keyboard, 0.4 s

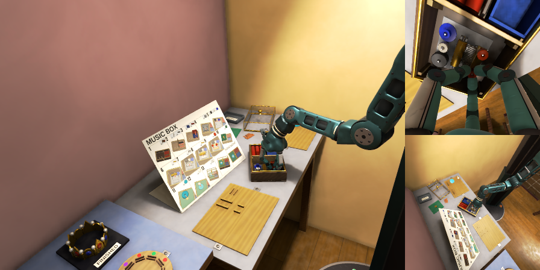R 221 695 939, 0 100 1, 98 0 -20, 9, tips 0 -12 152, 10 6 151, -13 7 152. Base. Camera 734, -5 48 87, 99 10 0

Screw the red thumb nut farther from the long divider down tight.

> a1 s1 e17 x1 index 2 1 2 middle 1 0 -1
